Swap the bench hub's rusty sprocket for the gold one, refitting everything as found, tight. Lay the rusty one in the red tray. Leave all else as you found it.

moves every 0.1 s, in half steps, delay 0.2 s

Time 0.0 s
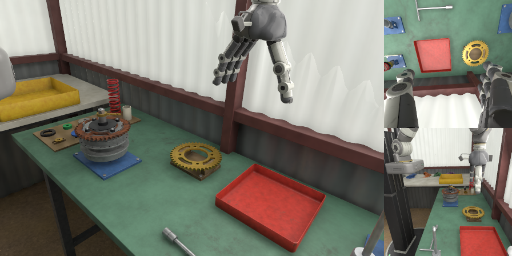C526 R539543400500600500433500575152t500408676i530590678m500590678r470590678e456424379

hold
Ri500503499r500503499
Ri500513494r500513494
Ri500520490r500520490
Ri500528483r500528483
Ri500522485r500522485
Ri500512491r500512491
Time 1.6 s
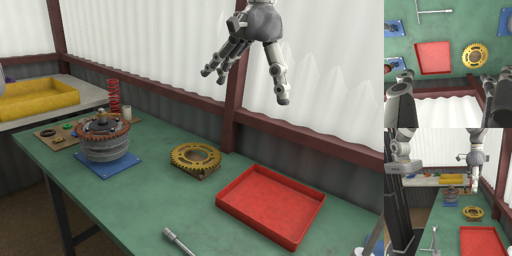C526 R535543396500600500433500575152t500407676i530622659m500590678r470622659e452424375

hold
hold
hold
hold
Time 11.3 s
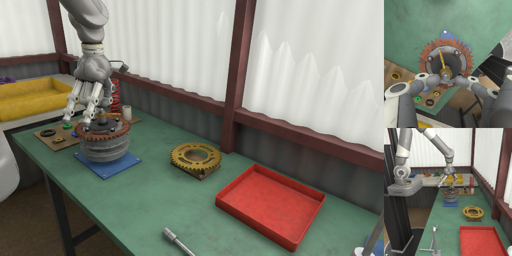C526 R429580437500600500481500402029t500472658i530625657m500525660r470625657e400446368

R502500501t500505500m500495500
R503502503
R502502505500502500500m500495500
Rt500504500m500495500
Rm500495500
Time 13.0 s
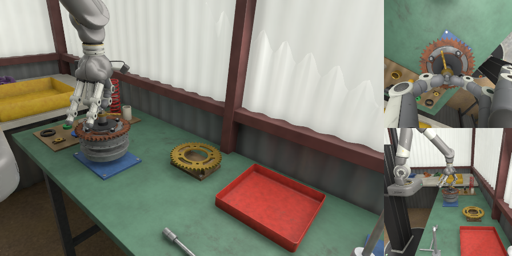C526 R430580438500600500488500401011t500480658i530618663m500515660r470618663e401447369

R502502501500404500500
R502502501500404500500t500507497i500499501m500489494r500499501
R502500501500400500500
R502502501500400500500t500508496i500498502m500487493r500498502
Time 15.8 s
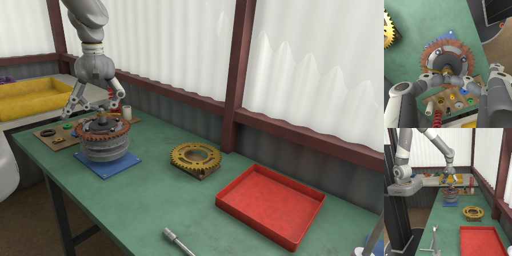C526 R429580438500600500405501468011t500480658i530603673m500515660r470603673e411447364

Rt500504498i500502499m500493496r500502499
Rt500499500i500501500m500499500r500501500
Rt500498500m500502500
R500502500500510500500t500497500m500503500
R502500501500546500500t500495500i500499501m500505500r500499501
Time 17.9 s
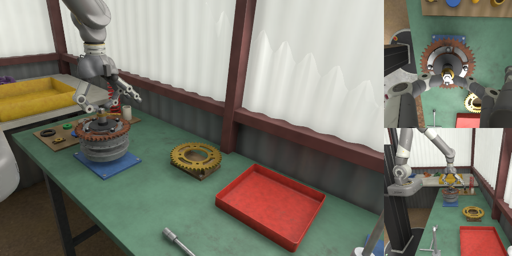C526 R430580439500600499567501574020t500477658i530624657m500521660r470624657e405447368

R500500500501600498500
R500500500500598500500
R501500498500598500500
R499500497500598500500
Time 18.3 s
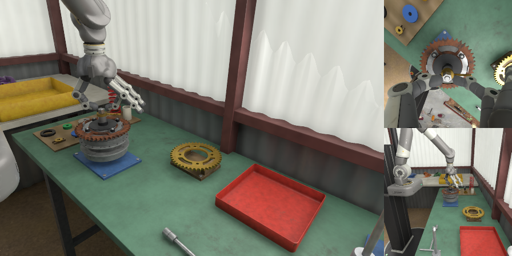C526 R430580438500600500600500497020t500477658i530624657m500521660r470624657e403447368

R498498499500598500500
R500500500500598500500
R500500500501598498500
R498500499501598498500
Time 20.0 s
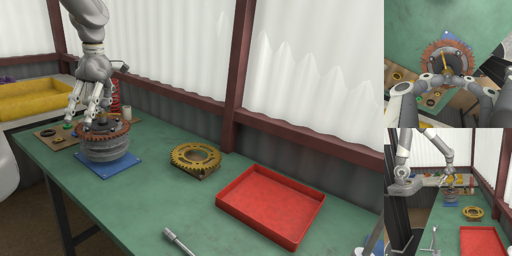C526 R430580438500600501481501402013t500480658i530624657m500517660r470624657e399446369

R502502501500406500500t500504498i500496504m500496497r500496503
R501502503500402500500t500506498i500495505m500495497r500494505
R502500501500402500500t500506498i500492506m500494497r500493506
R502500501500402500500i500494505m500492497r500494505
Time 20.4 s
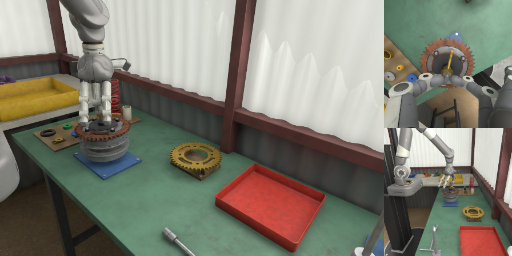C526 R430580438500600501530501405012t500479658i530624658m500515660r470624658e400446369

R502500501500400500500t500506497i500495504m500491496r500493505
R502500501500400500500i500493505r500492506
R501500503500402500500t500507497i500495504m500490495r500492505
R499500502500402500500t500507496i500496503m500489494r500492505
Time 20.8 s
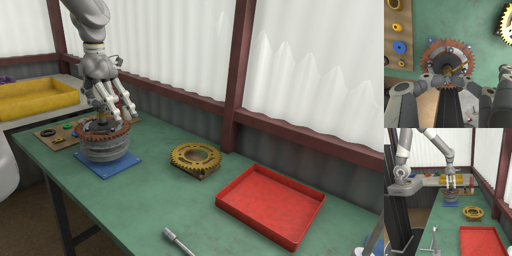C526 R430580438500600500588500452012t500480658i530616664m500515660r470615664e402447368

R499500502500402500500t500508496i500497502
R499500502500402500500i500499500m500488494r500494503
R499500502500400500500t500508496i500498501m500487493r500495503
R499500502500400500500t500509495i500496502m500486492r500495503e515502495
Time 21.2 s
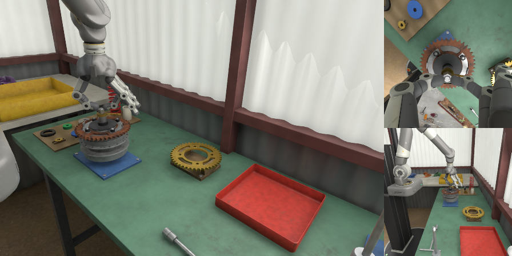C526 R430580438500600500596500526011t500480658i530610668m500515660r470606670e403447368

R499502502500402500500i500493504r500495503
R500502500500402500500i500493504m500485492r500495502
R498500499500402500500i500493504r500495502
R498500499500402500500i500494503
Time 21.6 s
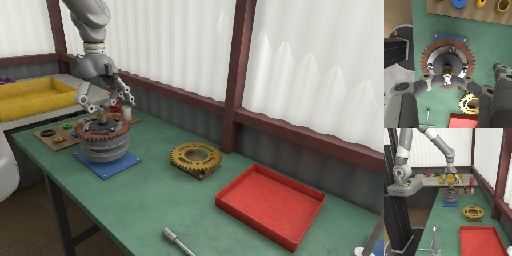C526 R430580439500600500559500581011t500481658i530607670m500515660r470601673e406447367

R498502499500402500500
R498502499500402500500i500496502r500499501
R498502499500400500500i500496502r500499501
R498502499500402500500
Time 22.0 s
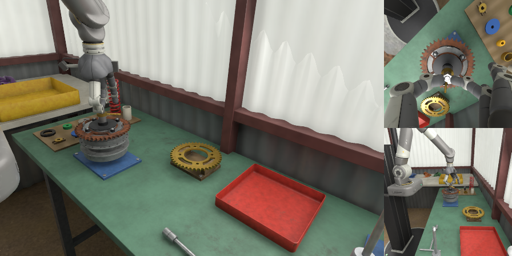C526 R430580439500600500487500599011t500481658i530599674m500515660r470596675e407447367

R498502499500402500500
R498502499498400499500
R499502497498402499500
R499502497499402502500
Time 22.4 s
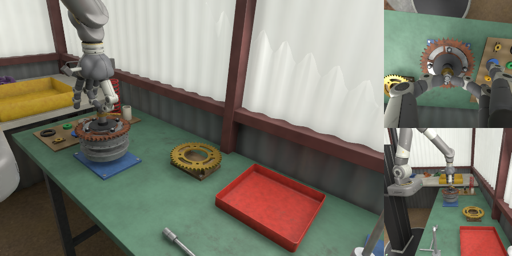C526 R430579439501600500416500554011t500480658i530595676m500515660r470595676e408447365

R499502497499402502500
R501502498500428500500
R500502500500468500500
hold
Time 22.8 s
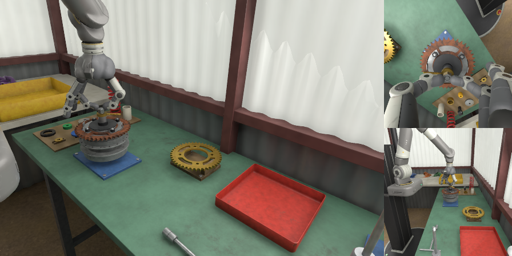C526 R430579438500600500402500481011t500480658i530595676m500515660r470595676e410447364

hold
Rt500507496m500489494
R500502500500504500500t500502499m500497499
Rt500499500m500501500
R500502500500510500500t500497500m500502500
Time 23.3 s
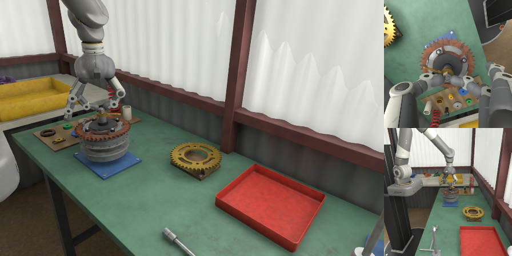C526 R430579438500600500406500467011t500480658i530595676m500515660r470595676e411447364

R500502500500544500500t500496500m500504500
R500500500500582500500t500495500m500505500
R499498502500598500500t500498500i500504498m500505500r500504498
R499500502500598500500i500516491m500503500r500516491
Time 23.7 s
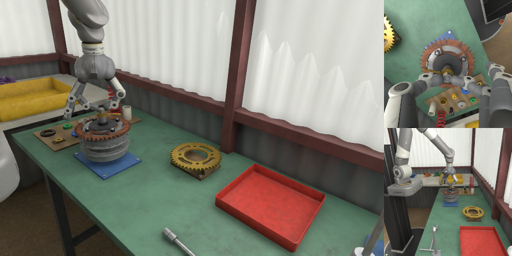C526 R430580438500600500403501475014t500479658i530595676m500516660r470595676e410447364

R500500500500598500500i500522487r500519489
R502500501500600500500i500521486r500519488
R502500501500598500500i500514489r500514489
R502500501500598500500i500508493r500510492
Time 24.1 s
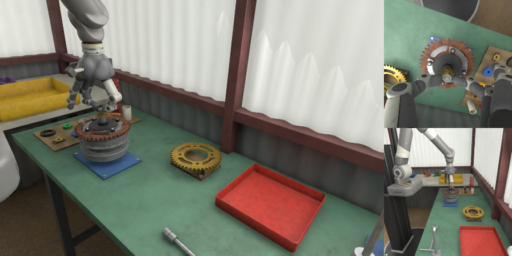C526 R430580439501600500416501555022t500476658i530609669m500521660r470608669e408447366

R500500500500598500500i500505496r500507495
R500500500500598500500r500504497
R502500501500600500500i500501499
R502500501500598500500
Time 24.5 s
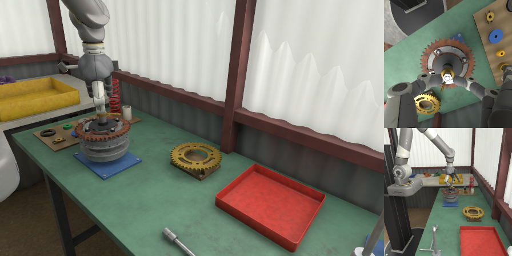C526 R430580439500600499477501597022t500476658i530623658m500521660r470623658e406447367

R503498499500598500500i500501499r500502498
R501498498500598500500i500504496r500502498
R500500500500598500500
R500500500501598498500i500503497
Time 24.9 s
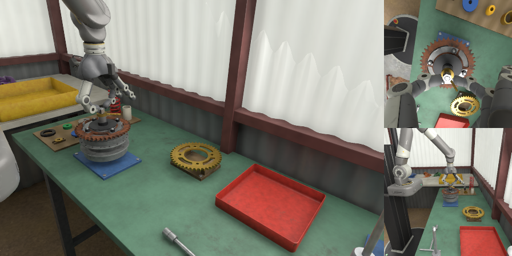C526 R430580439500600499552501586022t500476658i530621660m500521660r470623659e405447368

R501500498501598498500i500504497r500503497
R502500496500598500500
R501500498500598500500i500502498
R500500500500598500500
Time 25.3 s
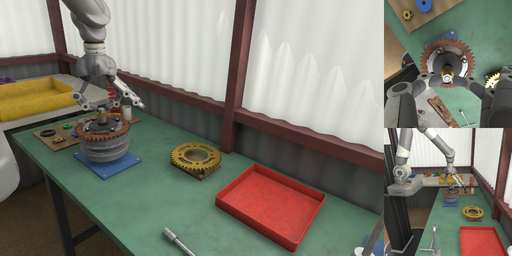C526 R430580438500600499597500526022t500476658i530623659m500521660r470622659e403447368

R498500499501600498500
R499500497501598498500
R499500497500598500500
R498500499500596500500
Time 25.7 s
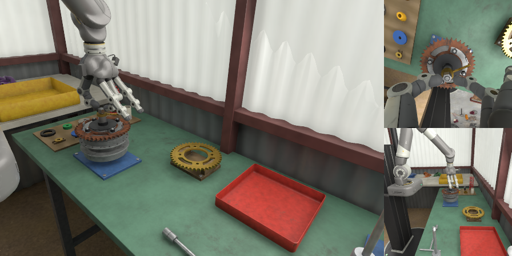C526 R430580438500600500588500452022t500476658i530625657m500521660r470622659e402447369

R498500499500594500500
R498500499500594500500
R500500500500594500500
R500500500500572500500
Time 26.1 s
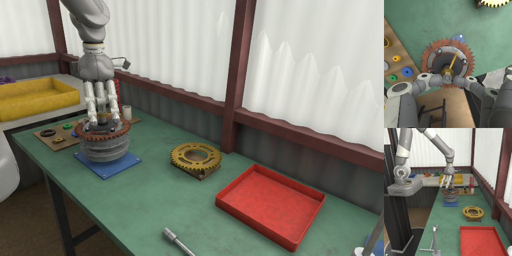C526 R430580438500600500531500405022t500476658i530625657m500521660r470622659e400446369

R500500500500534500500
hold
hold
Rt500505500m500496500r500502498
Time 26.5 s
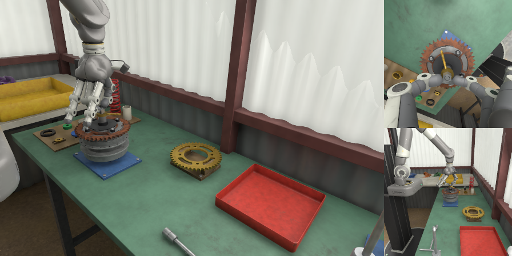C526 R430580438500600500481500402022t500476658i530625657m500521660r470622659e399446369

R498500499500498500500m500495500
Rt500505500m500495500
R500500500500490500500t500501500m500495500r500503497
R500500500500458500500t500499500m500495500
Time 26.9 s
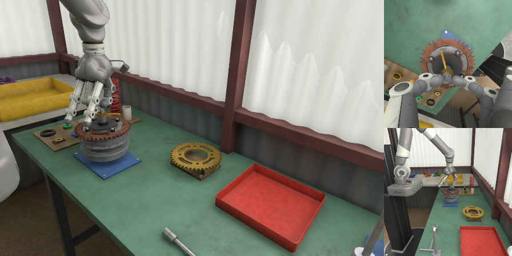C526 R430580438500600500480500402016t500479658i530625657m500519660r470622660e399446369

R501500498500424500500t500498499m500495500
R503502499500408500500t500503498i500498501m500496498r500503497
R504502502500406500500t500505497i500494505m500495496r500500499
R501500503500404500500t500507497i500493506m500494496r500498501
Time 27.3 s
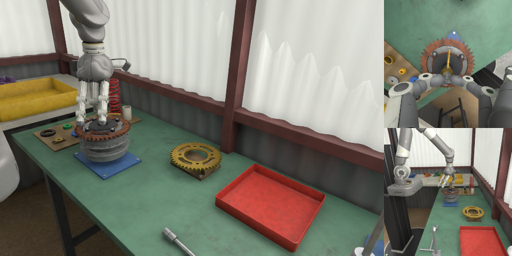C526 R430579438500600500512500401012t500479659i530625657m500515661r470621660e400446369

R501500503500402500500i500494505m500492496r500498502
R501500503500402500500i500492506m500491496r500499500
R501500503500402500500t500506497i500492506m500490495r500500499
R501500503500400500500t500507497i500492505m500489494r500499500
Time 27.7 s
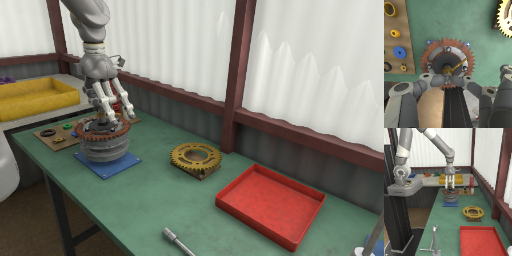C526 R430579438500600500582500443012t500480658i530617663m500515660r470615665e401447369

R501500503500402500500i500492505m500488494r500501499
R499500502500402500500t500508496i500493504r500502498
R499500502500402500500i500493504m500487493r500503498
R499500502499402502500
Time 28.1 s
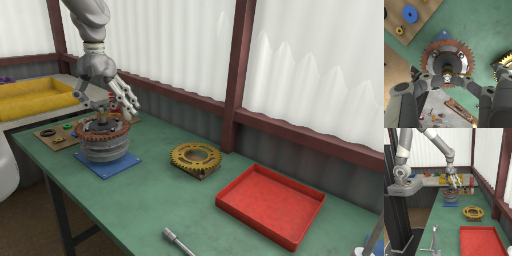C526 R430579438500600500599500515012t500480658i530608669m500515660r470609670e403447368

R499500502499400502500t500509496i500494503m500486492r500503498e515502495
R499500502500402500500t500509495i500495503m500485491r500501499
R498500499500402500500i500495503r500499500
R498502499500402500500
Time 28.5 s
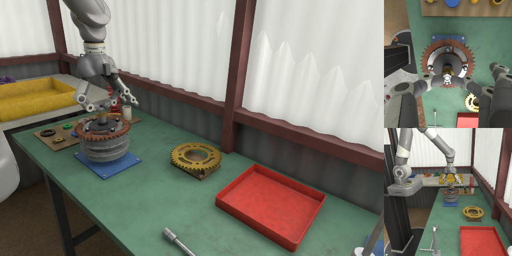C526 R430579439500600499560501580011t500480658i530601673m500515660r470610669e405447368

R498500499500402500500i500497501r500501499
R498500499500400500500
R498500499499402502500
R498500499499402502500
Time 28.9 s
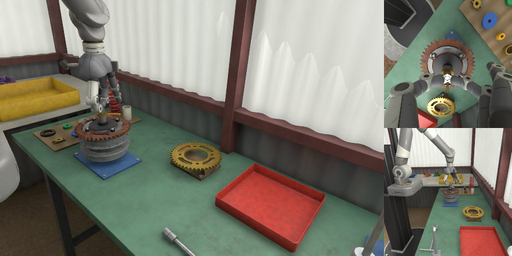C526 R430579439500600500498500600011t500480658i530597676m500515660r470603673e406447367

R498500499500400500500
R498500499500402500500
R499500497500402500500
R499500497500400500500
